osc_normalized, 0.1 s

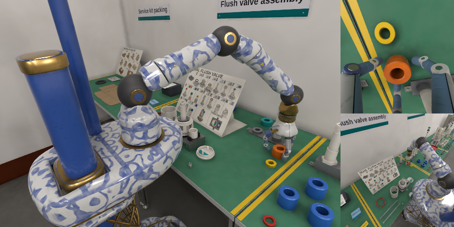R 550 -267 26, -1 0 -100, 67 74 0, 72, tips 0 -44 146, 38 22 147, -39 22 147. Base. Camera -211 -572 593, 51 73 -45, 79 -60 -8

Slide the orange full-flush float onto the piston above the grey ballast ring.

[0.001, -0.001, -0.005, 0.000, 0.000, 0.000, -0.03, 0.000, 0.000, 0.000, 0.000, 0.000, 0.000, 0.000, 0.000, 0.000, 0.000, 0.000, 0.000]
